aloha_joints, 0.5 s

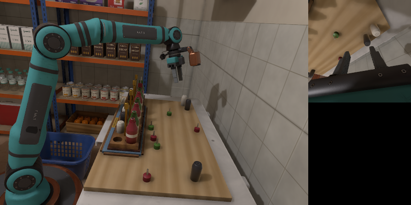R joints -33 12 79 -17 81 63, 724 356 185, 28 -16 -95, 47 88 -1, 50. Camera 603 -657 472, 0 92 -39, 99 4 9
[-0.578, 0.203, 1.381, -0.296, 1.407, 1.098, 0.46]

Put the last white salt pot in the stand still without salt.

[-0.595, 0.328, 1.354, -0.312, 1.315, 1.173, 0.46]
